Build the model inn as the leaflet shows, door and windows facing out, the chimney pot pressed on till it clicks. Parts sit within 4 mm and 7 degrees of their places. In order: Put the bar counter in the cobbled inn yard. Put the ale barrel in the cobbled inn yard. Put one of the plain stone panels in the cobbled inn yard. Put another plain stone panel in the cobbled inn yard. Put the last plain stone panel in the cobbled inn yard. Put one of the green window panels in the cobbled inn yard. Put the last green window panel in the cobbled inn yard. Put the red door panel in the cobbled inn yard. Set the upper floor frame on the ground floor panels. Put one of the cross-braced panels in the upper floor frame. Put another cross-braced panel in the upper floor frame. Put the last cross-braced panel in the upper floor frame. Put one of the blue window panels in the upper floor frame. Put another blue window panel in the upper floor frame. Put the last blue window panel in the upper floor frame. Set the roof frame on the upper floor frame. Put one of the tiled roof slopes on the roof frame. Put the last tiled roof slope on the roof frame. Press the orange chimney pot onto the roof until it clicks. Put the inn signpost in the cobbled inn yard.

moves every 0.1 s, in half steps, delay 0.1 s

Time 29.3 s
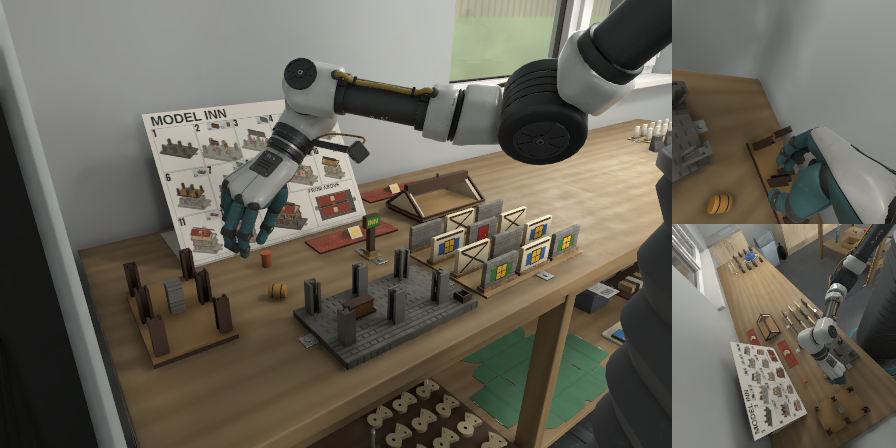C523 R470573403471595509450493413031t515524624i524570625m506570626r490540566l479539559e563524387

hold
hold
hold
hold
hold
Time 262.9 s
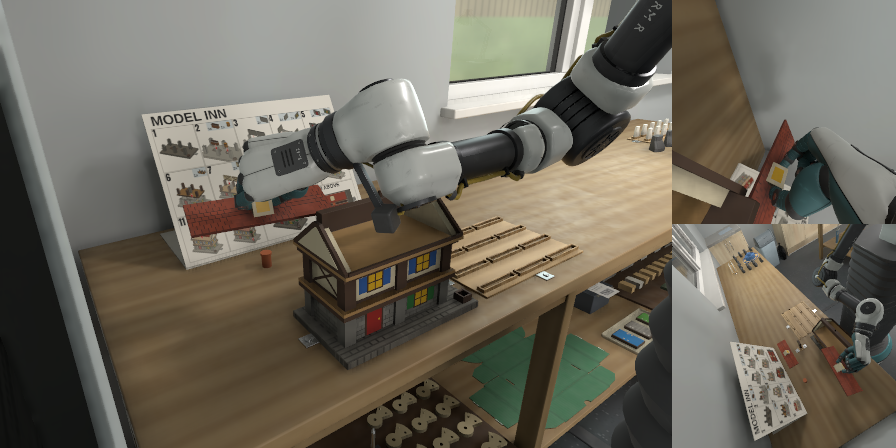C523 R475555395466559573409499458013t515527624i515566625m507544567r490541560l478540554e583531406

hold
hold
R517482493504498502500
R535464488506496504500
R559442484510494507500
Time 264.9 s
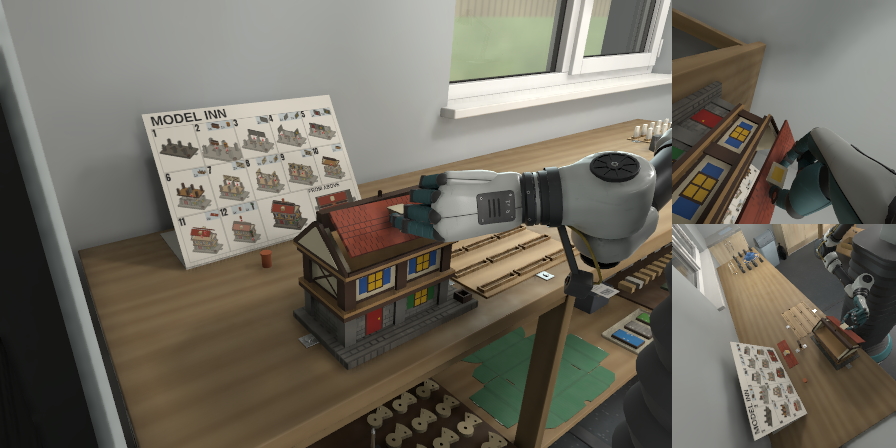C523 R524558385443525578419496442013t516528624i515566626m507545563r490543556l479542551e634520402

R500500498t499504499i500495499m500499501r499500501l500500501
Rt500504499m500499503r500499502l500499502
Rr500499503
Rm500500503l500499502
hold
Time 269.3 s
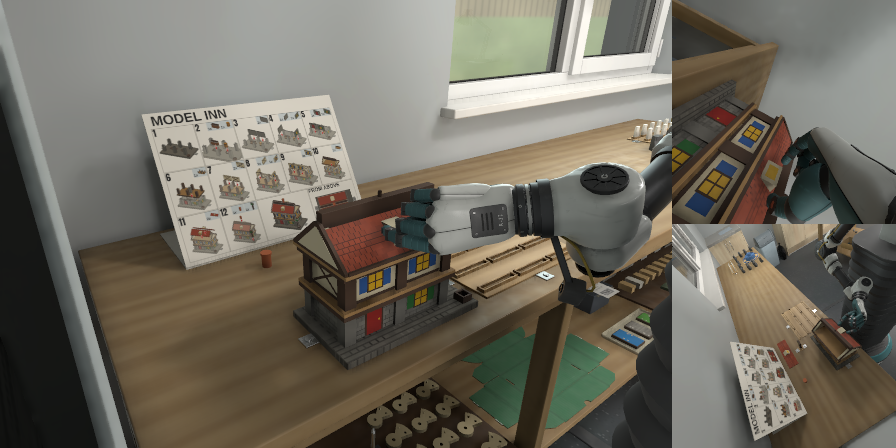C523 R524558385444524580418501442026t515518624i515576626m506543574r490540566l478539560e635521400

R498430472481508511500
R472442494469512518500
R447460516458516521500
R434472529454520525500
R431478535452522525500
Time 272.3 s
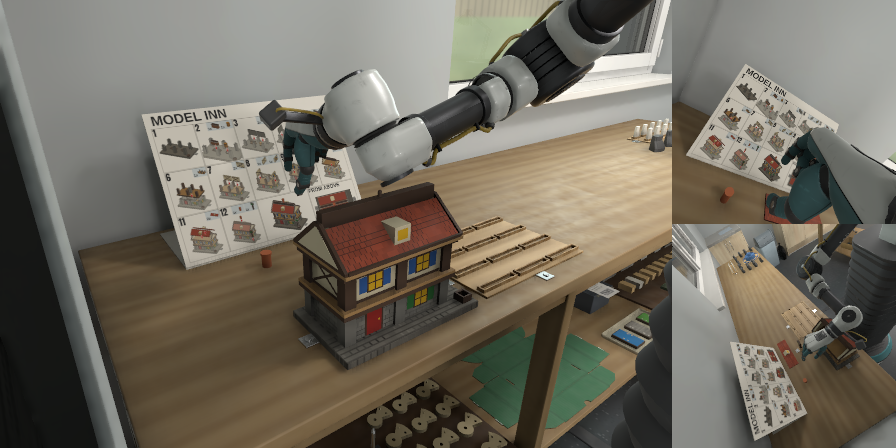C523 R484558431477592532476463590026t515518624i515576626m506543574r490540566l478539560e576512423

R512528551480542505500
R513520539486534503500
R510514529490526503500
R510512523492522503500
R516514529490526503500
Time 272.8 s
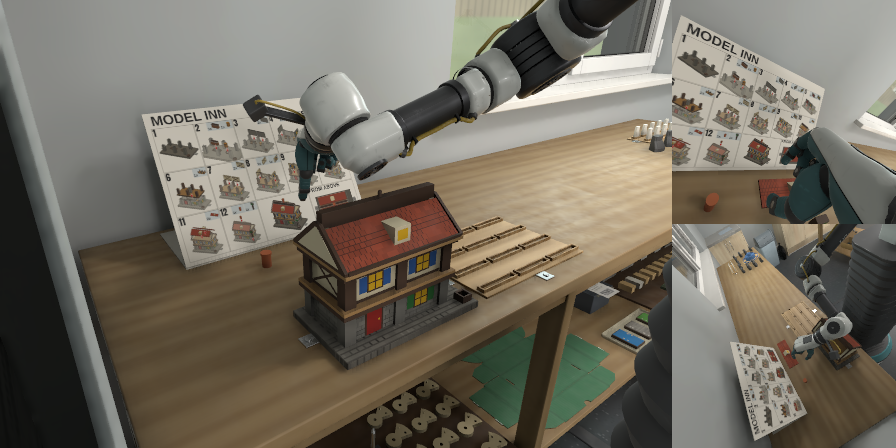C523 R486563439481594526500473596026t515518624i515576626m506543574r490540566l478539560e572510424

R523520542488536503500
R529522550486546505500
R531522550488550505500
R535520549490550505500
R539518547490550505500
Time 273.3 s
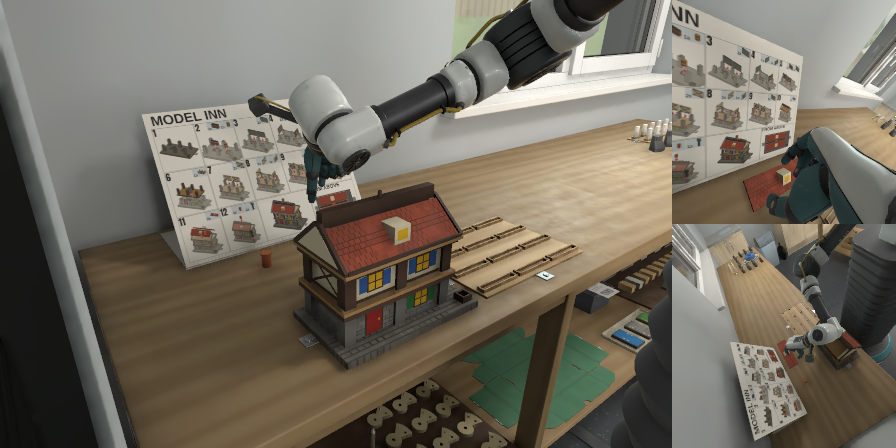C523 R494570452486597522540485590026t515518624i515576626m506543574r490540566l478539560e569507425

R539514545489550507500
R541514543492548505500
R543514543492548505500
R543516541491548507500
R539526539491544507500
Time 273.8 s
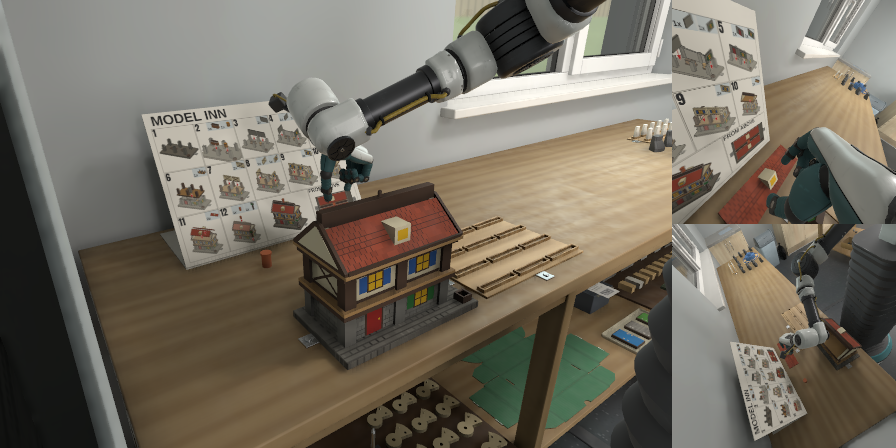C523 R504575463489597520574495567026t515518624i515576626m506543574r490540566l478539560e567502427

R534550532491538507500
R525566522494528506500
R513564509
R506542498500504500500
R502518496
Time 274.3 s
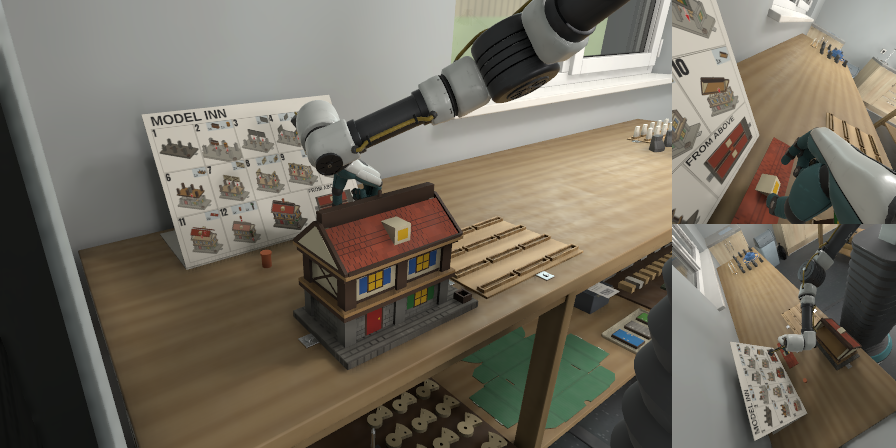C523 R508588467489598517584500554026t515518624i515576626m506543574r490540566l478539560e564513418

hold
hold
hold
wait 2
R504494496
hold
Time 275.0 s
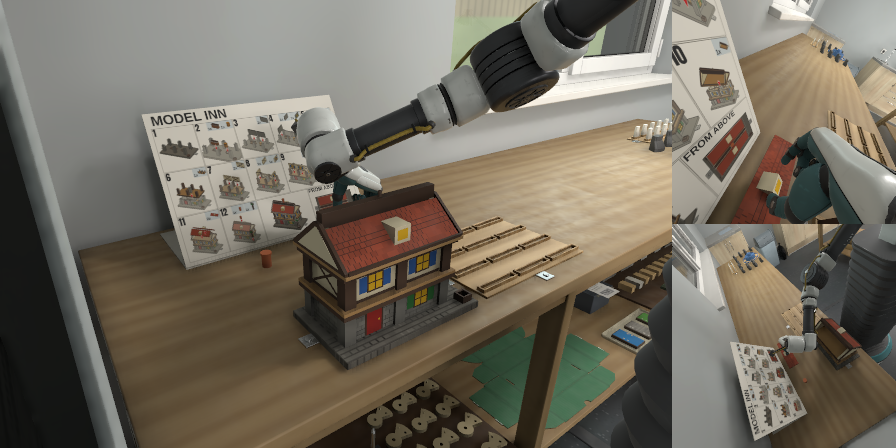C523 R508589467489598517584500554026t515518624i515576626m506543574r490540566l478539560e564514417

R504494498
R502494498
hold
hold
R502514496
R504532494
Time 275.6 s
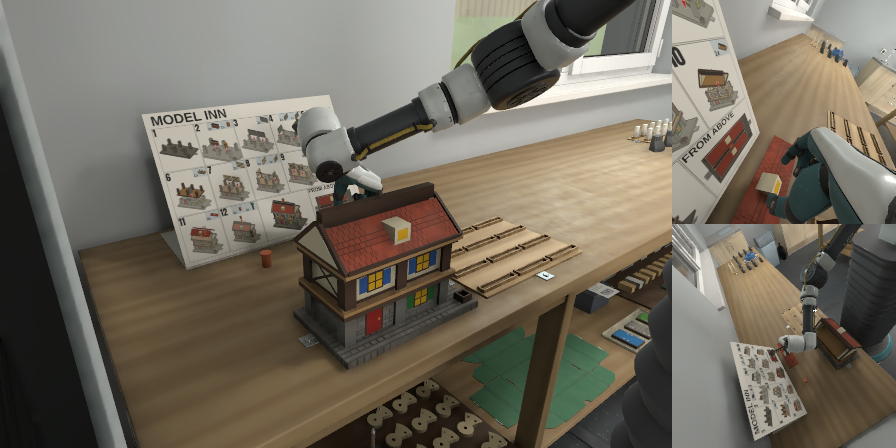C523 R508589468489598518584500554026t515518624i515576626m506543574r490540566l478539560e564514417

R504544494
R502538496500500502500
R502522496
R502506496
hold
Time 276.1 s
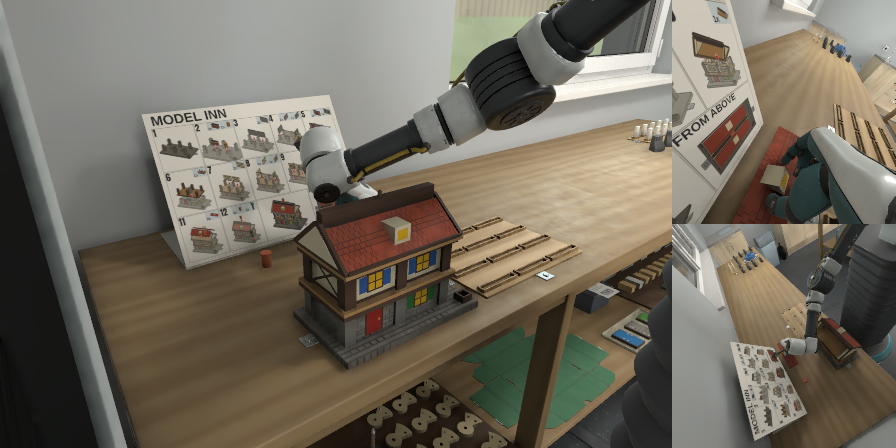C523 R508598467488598517584501554026t515518624i515576626m506543574r490540566l478539560e560519410

hold
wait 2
Rt500505500i500494500
hold
Rt500505500
Rt500504500i500494500
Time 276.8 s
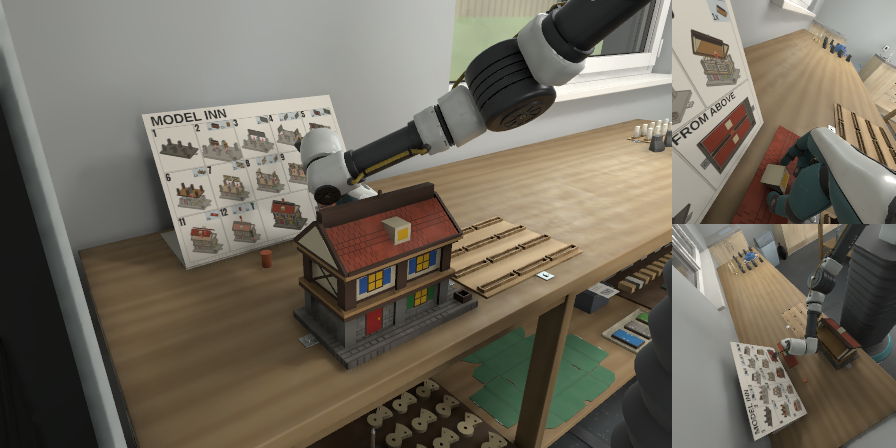C523 R509598467488598517584501554020t515522625i515572626m506543574r490540566l478539560e560519410

Rt500504500i500494500
Rt500504500i500494500
Rt500505500i500493500
Rt500500499i500493500
Rt500503499i500495499
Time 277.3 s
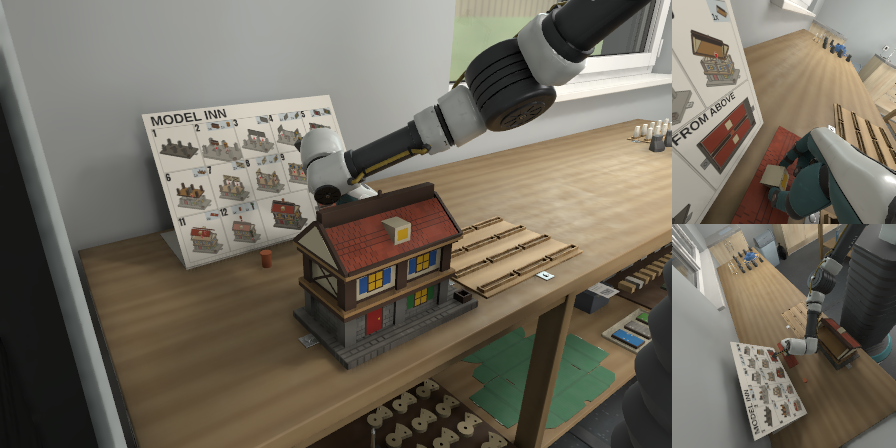C523 R509597467488598517584500554014t515525625i515566627m506543574r490540566l478539560e560519410

Rt501508498i501492497m500500499r500500499l501500499
Rt501513497i501491496m500500497r500500497l501500497
Ri501492497
R502484496t501511498i501491498m500500497r500500497l501500497
R502462498m500500497r500500497l501501497
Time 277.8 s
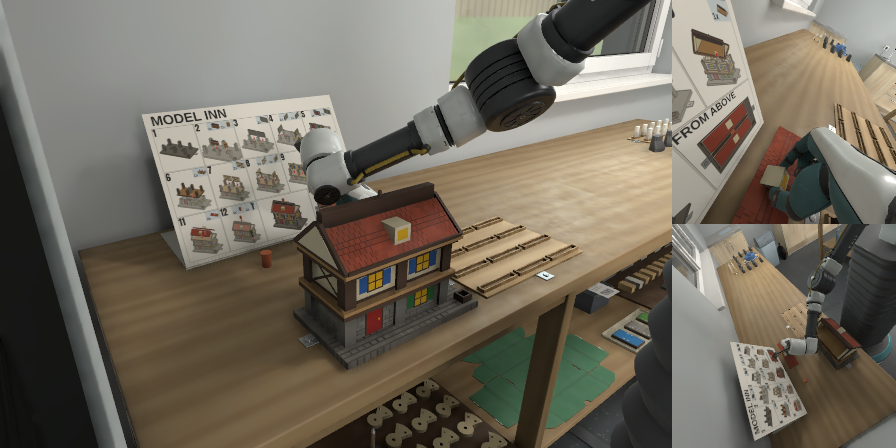C523 R508597467488598517584501554013t515526624i515565625m506543571r491540563l479539557e561519411

R492434497498496502500m500500497
R476410492492490503500t500507499i501492498m500500497r500500497l500500498
R455406485486478505500t500508498m500500497l500500498
R429416477477466508500t501510498i502491497m500500497r499501498
R412434472471458512500t501511497i502490497m500500497r499501498l500501498
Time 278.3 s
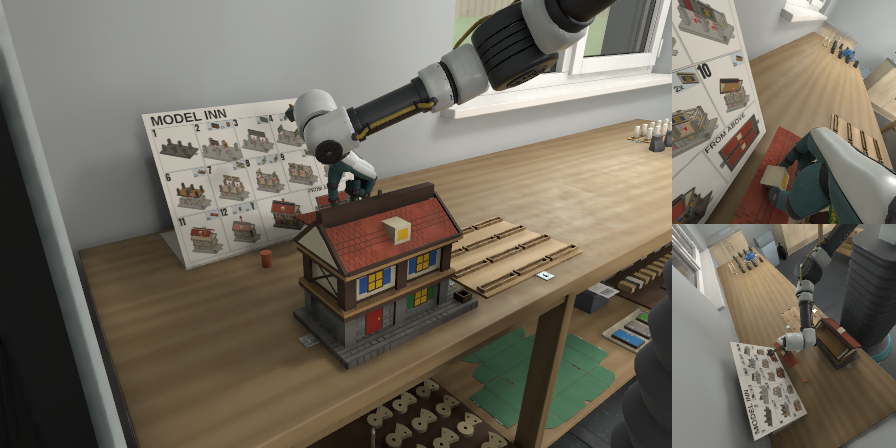C523 R500579465483598507576509565013t515526624i515565626m506544566r491540559l479540553e564504425

R404446471469456512500t501509498i501491498
R406452467469456512500t501508498i501492498m500501499r500501499l500501499
R415454460469454512500t501507499i501493499r500502500l500501500
R427454451469454510500t501508499i501492498
R438454444468454506500t501509498i501491497
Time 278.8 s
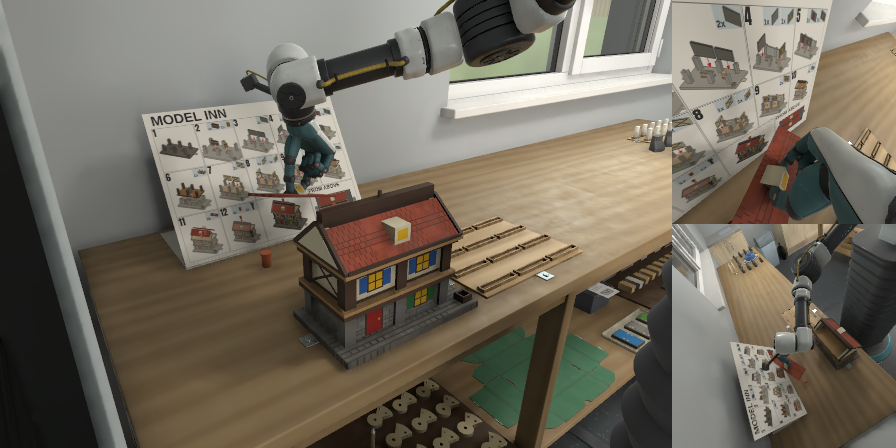C523 R476567453479593469542537583013t515526625i515565626m506544564r490542557l478541552e555499423

R448454434468456504500t501510498i501489497r500501499
R459456427468456502500t501507498i501493498
R467454422468456500500t500505499i500495499m500500501r500500501l500500501
R472454416466454500500m500500502r500499502l500499502
R478456410466454498500m500500503
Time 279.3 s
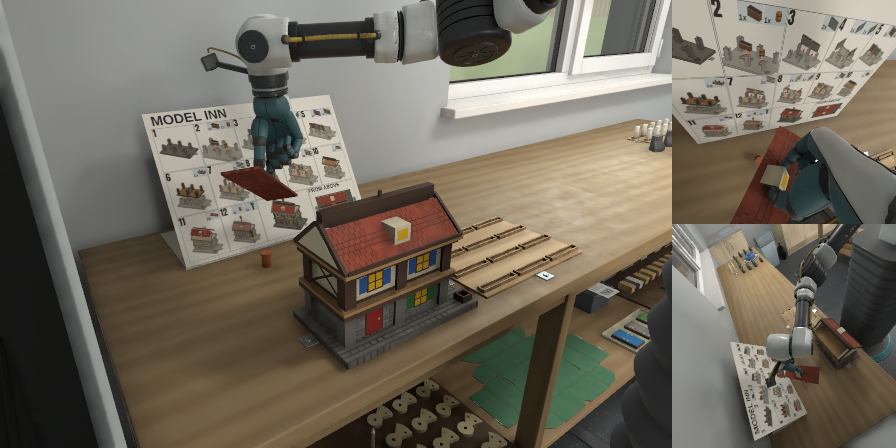C523 R467556434496580440510561579014t515526624i515565626m506544565r490542559l478541553e546499417

R482458407466454498500i501494499r500499502
R487456403466454496500
R491458403468456496500
R496464412472462496500
R501472432478472496500
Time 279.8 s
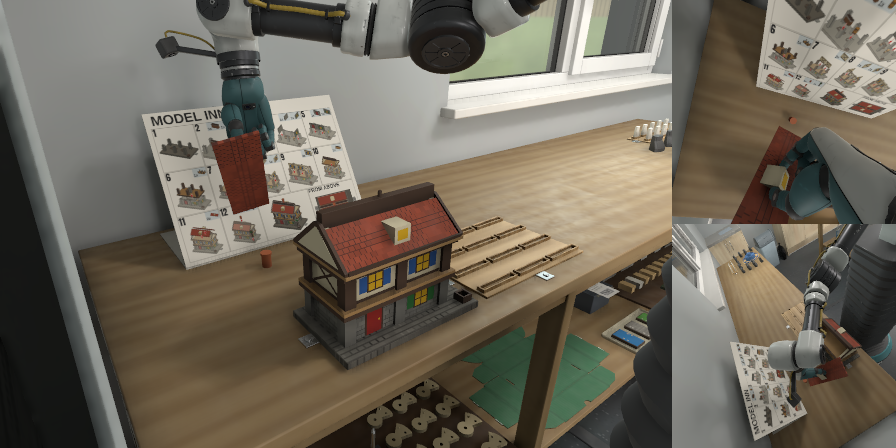C523 R465547413521562425489578562014t515526624i515566626m506544567r490541560l478540554e536499407

R503480456486482497500
R503488480
R505494492
R506496498500500500500
hold
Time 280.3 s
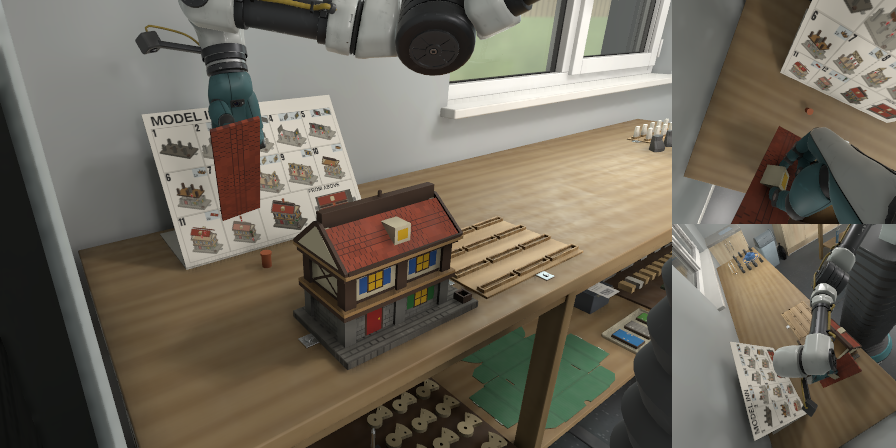C523 R465545407529557423485582556014t515526624i515566626m506544567r490541560l478540554e533499404

B500500499
B497496492
B491489480
B485482468
B481478460
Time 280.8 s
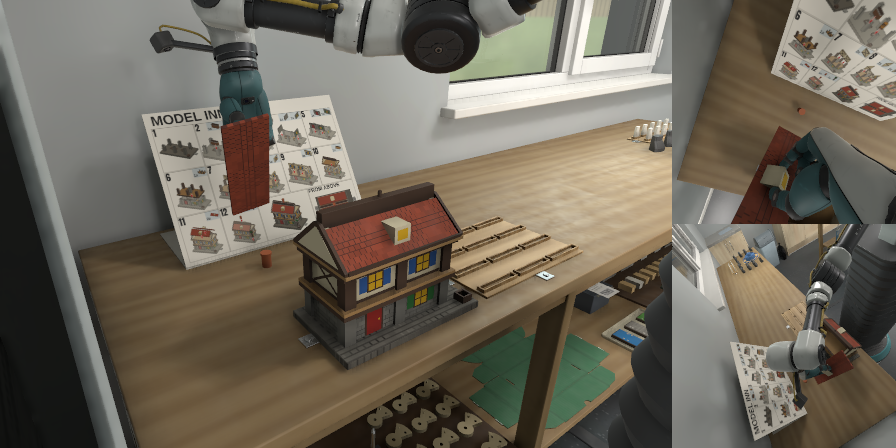C523 R472545423524558422489582557014t515526624i515566626m506544567r490541560l478540554e539499413

B479476456
B480478459
B484483467
B491489479
hold
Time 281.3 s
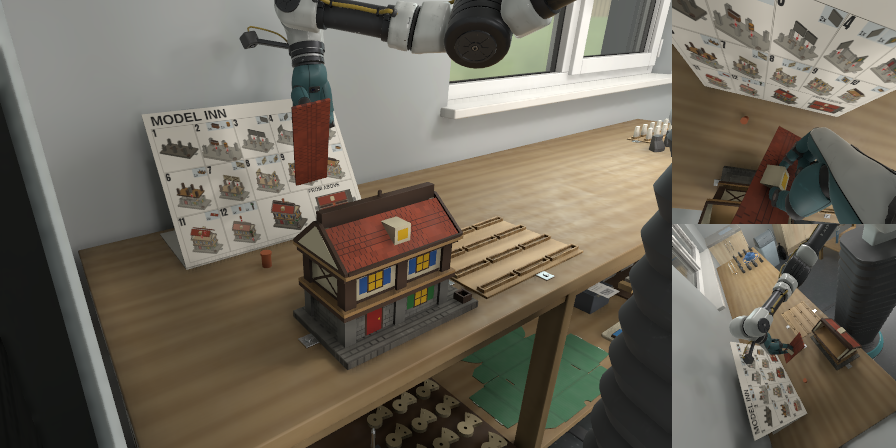C523 R491545451514557419495582557014t515526624i515566626m506544567r490541560l478540554e557499435

hold
hold
hold
hold
hold
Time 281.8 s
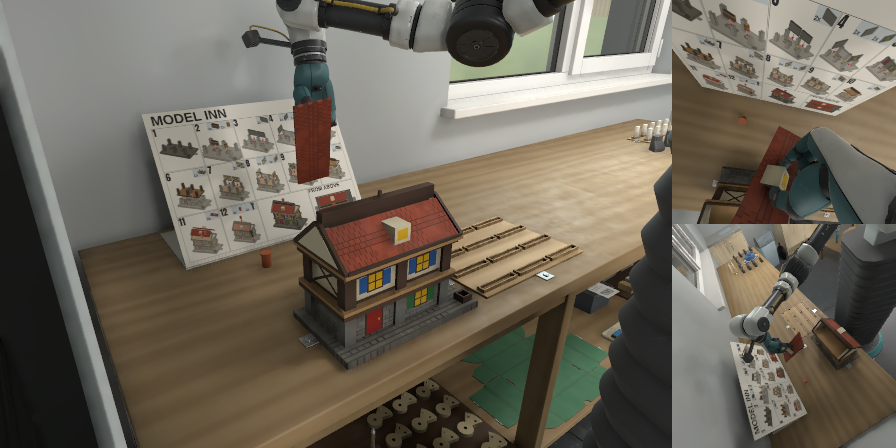C523 R489545450514558419496582558014t515526624i515566626m506544567r490541560l478540554e557499434

hold
hold
hold
hold
hold
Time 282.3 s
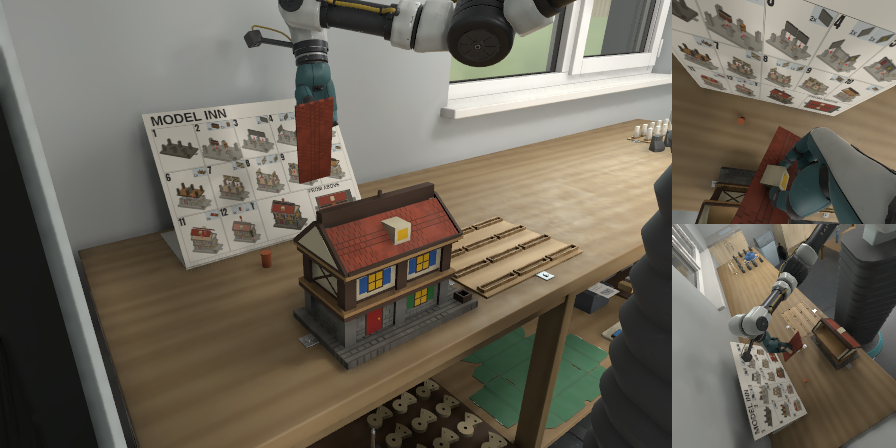C523 R490545450514557419496582557014t515526624i515566626m506544567r490541560l478540554e557499435

R499496486502492506500
R490494473503482514500
R481494457504470524500
R474494444504462530500
R474494438504458534500
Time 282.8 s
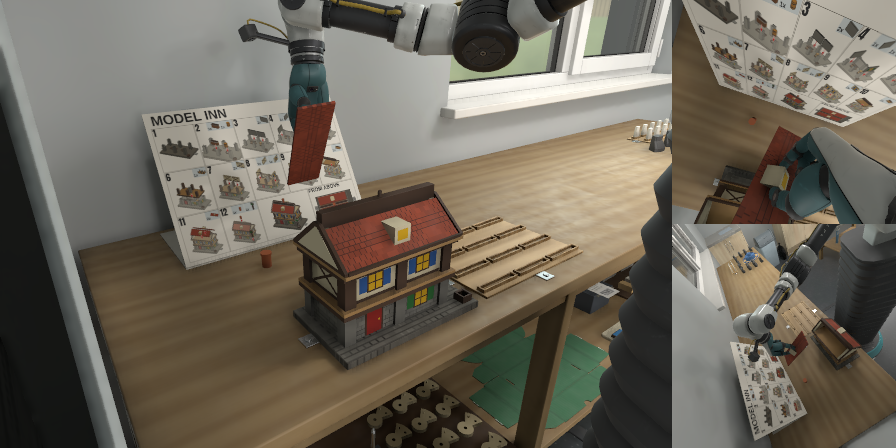C523 R486545443520562424474578557014t515526624i515566626m506544567r490541560l478540554e560502435

R474494438501458536500
R480494440499456536500
R482496443497456536500t501506499i501492498
R490496445497456536500t501505499i501494498
R496496448495456536500l501500501
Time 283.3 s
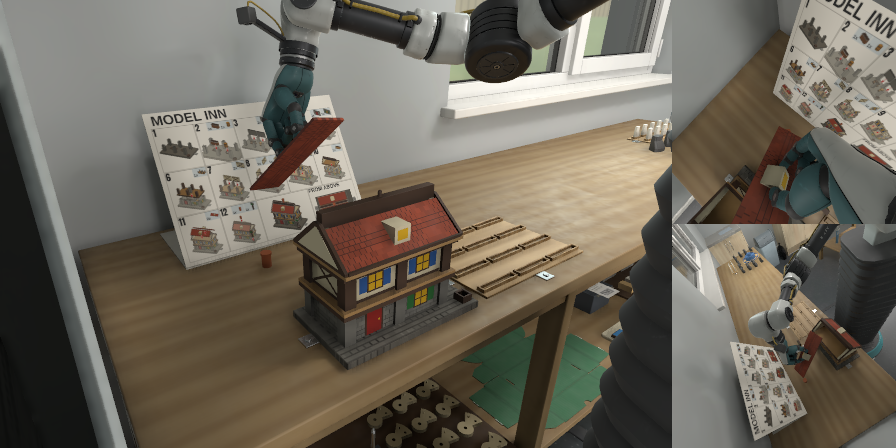C523 R481545428528569434430562536014t515526625i515565626m506544567r490541560l478540554e565506436

R503494450491458535500
R509496453488456535500
R517496457486456533500t500506499
R527498462484456533500t500507499i500493499
R538498469480458529500t501508498i501492498r500500499l500500499
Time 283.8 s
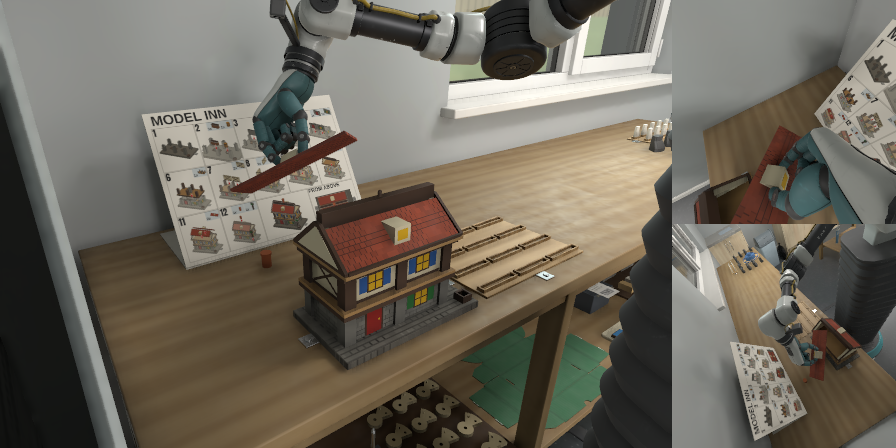C523 R485545418532571437409540499013t515526625i515565626m506544567r490541560l479540555e572504442

R548498473476458526500t501509498i501491498m500500499r500501498l500500498
R556498478472456524500t501509498i502490498m500500498
R562498480472456524500t501510497i502489497m500500497r500501498l500501498
R563500482472458524500t501510498i501489497r499501498
R563506482472460522500m500501498
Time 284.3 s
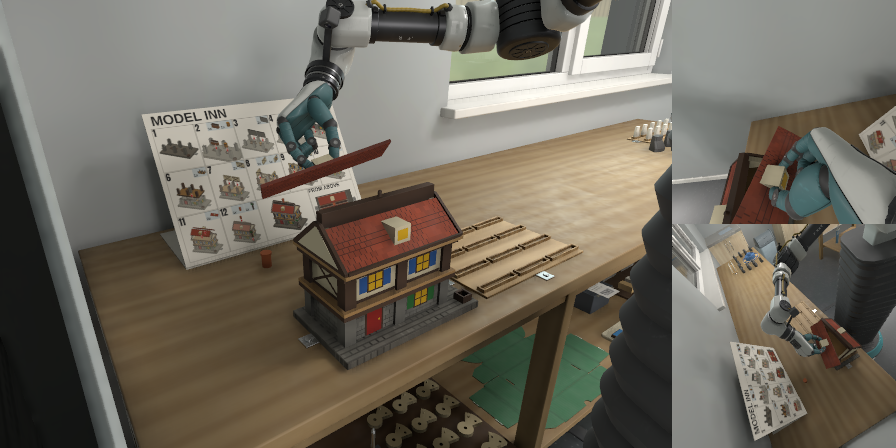C523 R499546413541564435410516459013t515526624i515565626m506544564r490543557l478541552e579498449

R555528484477464518500r500501498l500501499
R543550487483470515500
R527560490489480509500t501509498i502491498r500500499
R513552493t501506499i501494499m500499501r500499501l501499501
R506532496i501495499m500499502r500499502l501499502
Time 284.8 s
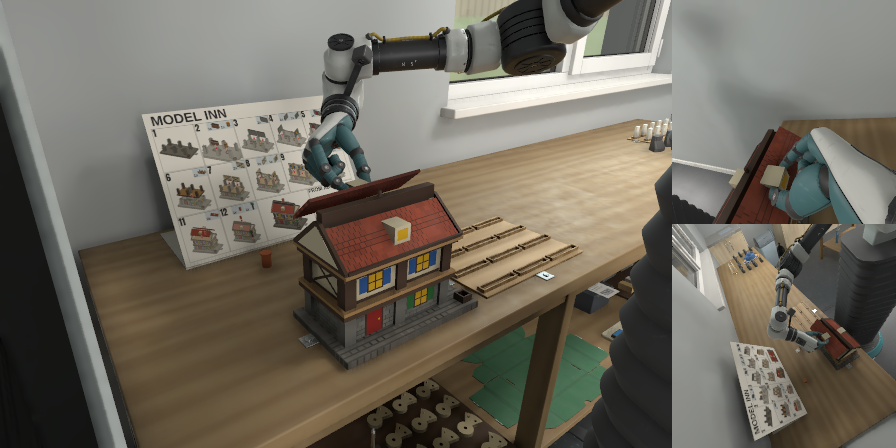C523 R507557411547561436419503442014t515526625i515565626m506545563r490543556l478542551e579507444

Rt500505499m500499503r500499503
R502498498m500499503l500499502
Rr500499502
hold
R502498496
R502500494498500498500
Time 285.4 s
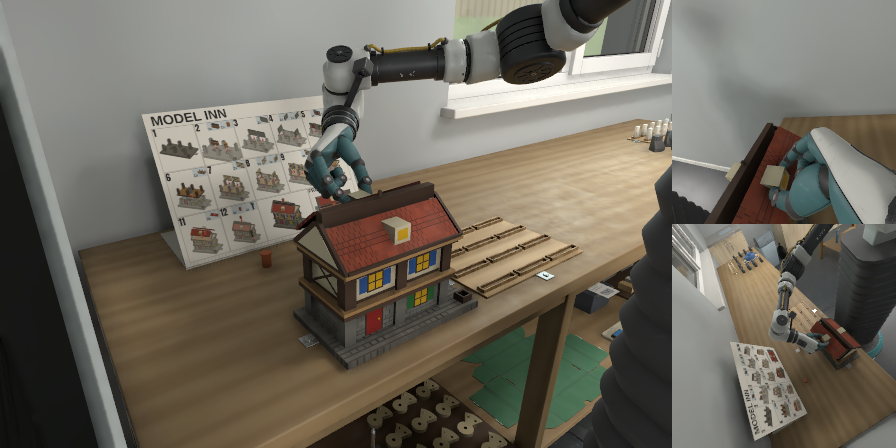C523 R507558411548561436419503442013t515526625i515565626m506543567r490541560l478540554e578508443

R503504492496500498500
R505506490
R505506490
R507506490
R505504492
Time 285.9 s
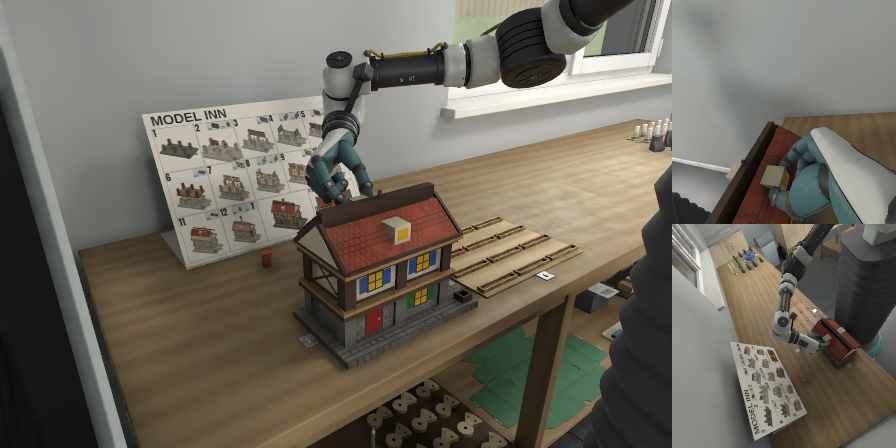C523 R507560409548559435419503442013t515526625i515565626m506543567r490541560l478540554e578509442

R501502492
R497498492
R498500494500502502500
R502500496498504504500
R506502496498504504500
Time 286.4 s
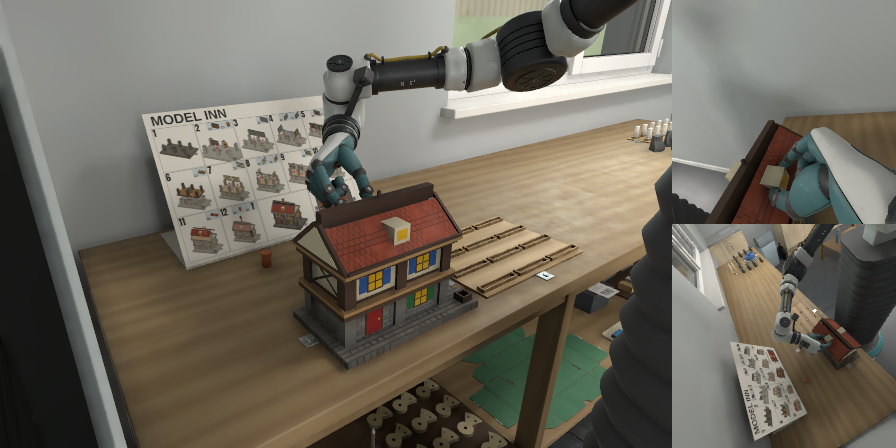C523 R507561408547559434418501443013t515526625i515565626m506543567r490541560l478540554e579510441

R506500496
R504500496
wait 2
Rt501503499i500497499
Rt499500500i499500500
R502496498t500498500i500502500
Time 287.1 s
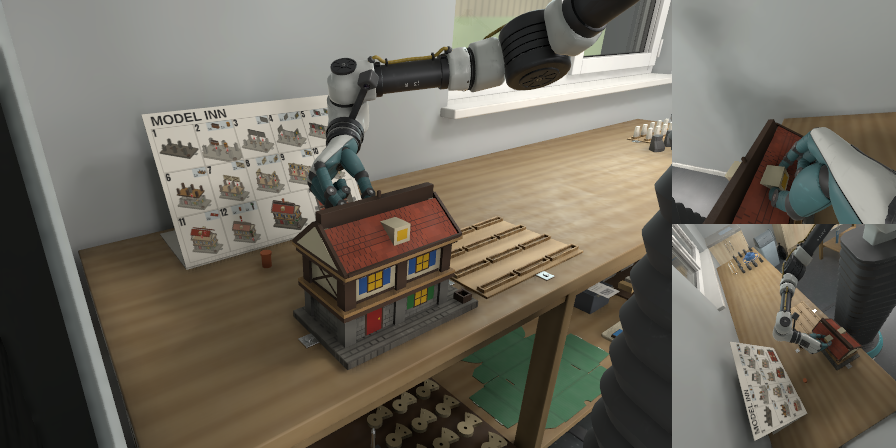C523 R508562408546559434417500444015t515525625i515566626m506543567r490541560l478540554e580510442

Rt500496500i500504500
Rt500492500i500509500m500500502r500500502l500500501
Rt500494500i500507500m500499503l501499502
Ri500504500m500499504l501499504
Rm500500505r500500502l501499504
Rt501500500r500500502l500499502
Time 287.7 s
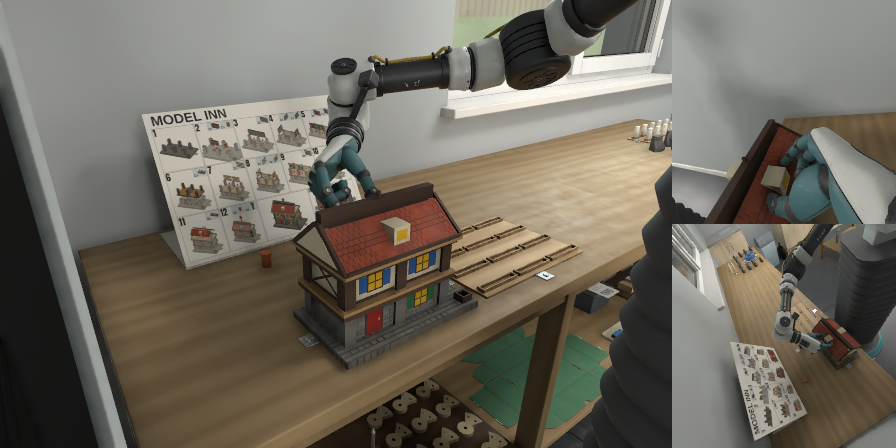C523 R508562408546559434417500444025t514518624i515574626m506543571r490541562l479539558e580510442

Rr500500502l500500502
Rt501502500m500501501r500500502
Rt500502500
R498488502
R491472511r500499501
R489458515
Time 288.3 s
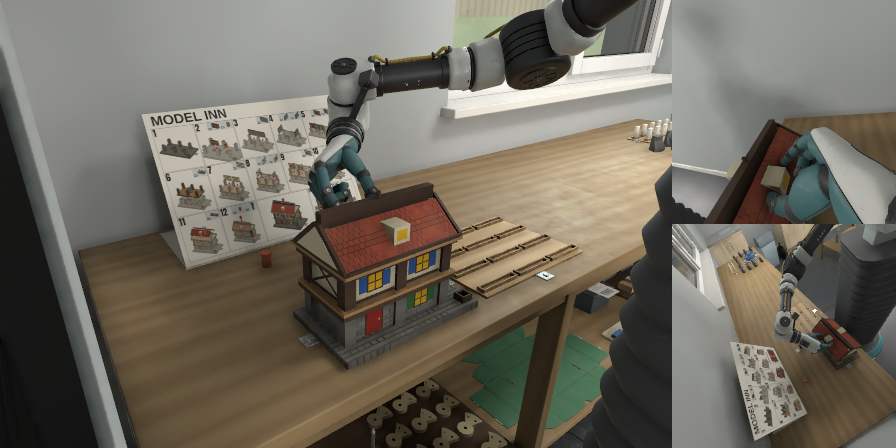C523 R508561408546559434417500444024t515520624i515574626m506544574r490541565l479539560e579509443

R493452510
R498460502
R502476498
hold
hold
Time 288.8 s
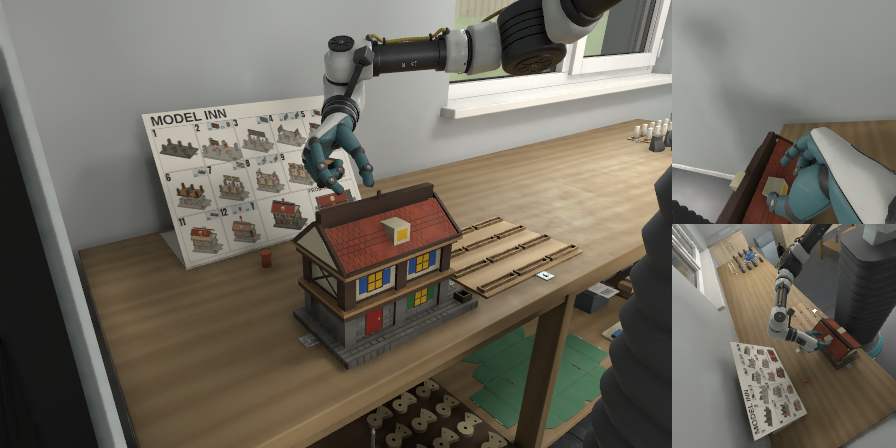C523 R506553410546559434417500444024t515520624i515574626m506544574r490540566l479539560e579504446

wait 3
R500498498
hold
R502498498
hold
hold
